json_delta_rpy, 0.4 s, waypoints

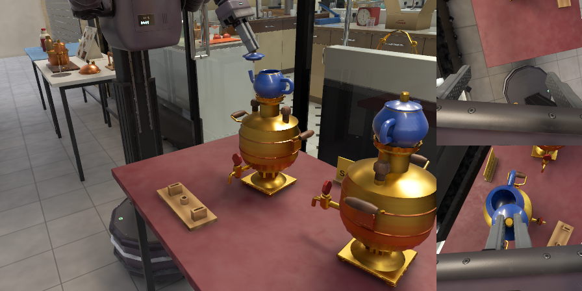R 684 -23 407, 46 19 -87, 37 -93 0, 12. L 343 262 462, 33 -28 -90, -42 -90 12, 110. Base. Camera 1359 -682 540, -72 57 -40, 63 77 -4

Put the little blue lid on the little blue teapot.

{"right": {"position": {"x": 35.4, "y": 26.9, "z": -13.8}, "rotation": {"roll": 0.1, "pitch": -0.5, "yaw": 0.0}, "grip": 0.00}, "left": {"position": {"x": -0.1, "y": 0.2, "z": 0.1}}, "base": {"forward": 0.0, "left": -0.1, "turn_left": 0.0}}
